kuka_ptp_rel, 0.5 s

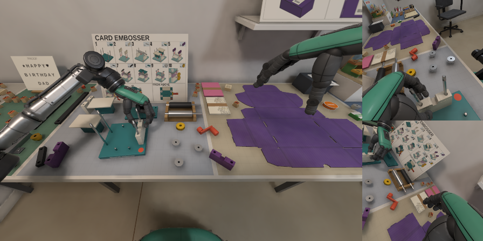R joints 106 82 -57 129 -81 81 -158, 430 -228 229, 0 0 -100, 87 49 0, 96, tips 15 -12 123, 21 106 124, 4 106 125, -13 107 122, -28 104 102. L joints 73 43 -48 89 105 -95 -34, 493 145 61, -36 -1 -93, -11 99 3, 24, tips 15 -27 124, 24 -66 126, 7 -66 125, -10 -41 61, -22 -40 55. Torso joints 148. Base. Head 0 32. Camera 200 0 385, 69 0 -72, 0 -100 0

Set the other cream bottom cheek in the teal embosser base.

L: PTP_REL {A1 8.37, A2 -1.10, A3 0.92, A4 -1.27, A5 4.35, A6 -5.27, A7 5.61}
L: GRIP(24.3)
L: SET_middle({middle_x -1.0, middle_y 0.0, middle_z 0.0})
L: SET_ring({ring_x 0.1, ring_y -0.3, ring_z 1.3})
L: SET_little({little_x -0.2, little_y 0.0, little_z 1.2})
